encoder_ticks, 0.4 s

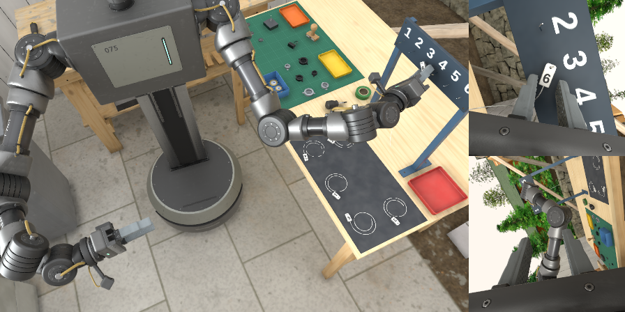R joints 65 31 -51 72 -64 47 -44, 586 -86 1138, -18 98 -9, -13 -11 -99, 40. L joints 54 7 46 82 61 19 -166, 399 760 1169, -45 89 1, 45 21 87, 25. Torso joints 795. Camera 907 96 1916, -49 8 -87, 29 96 -7
2791,2397,1468,2864,1317,2586,1552,40,2667,2132,2575,2983,2740,2260,159,25,795

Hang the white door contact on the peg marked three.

2792,2397,1467,2863,1317,2587,1551,40,2666,2121,2569,2990,2746,2266,157,25,795
